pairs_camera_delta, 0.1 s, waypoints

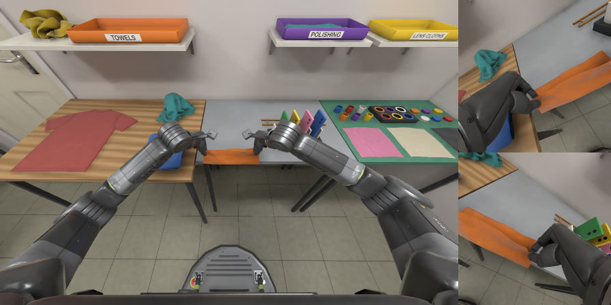R 112 -5 643, -15 63 76, 0 -77 64, 0, tips 15 37 125, 19 47 124, 6 45 63, -10 43 56, -22 42 51. L -102 -3 643, 18 63 76, 0 77 -64, 0, tips 15 -38 125, 16 -52 126, 7 -45 63, -10 -43 56, -22 -42 51. Base. Head 0 47. Camera 564, 0 -63 -78

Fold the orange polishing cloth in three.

R: position x=+0 y=-13 z=+23 rotation rx=-14.3 ry=+3.4 rz=-3.3 grip=+1 thumb thumb_x=+2 thumb_y=+12 thumb_z=-4 index index_x=+1 index_y=-11 index_z=-4 middle middle_x=+0 middle_y=-1 middle_z=+1 ring ring_x=+0 ring_y=-1 ring_z=+0 little little_x=+1 little_y=-1 little_z=+1 | L: position x=+0 y=-13 z=+23 rotation rx=-14.2 ry=+1.2 rz=-1.5 thumb thumb_x=+1 thumb_y=-14 thumb_z=-5 index index_x=+3 index_y=+13 index_z=-5 middle middle_x=+0 middle_y=+0 middle_z=+1 ring ring_x=+0 ring_y=+1 ring_z=+2 little little_x=+1 little_y=+1 little_z=+1 | base forward=+1 left=+0 turn_left=+0.0 | head pan=-0.2 tilt=+0.1
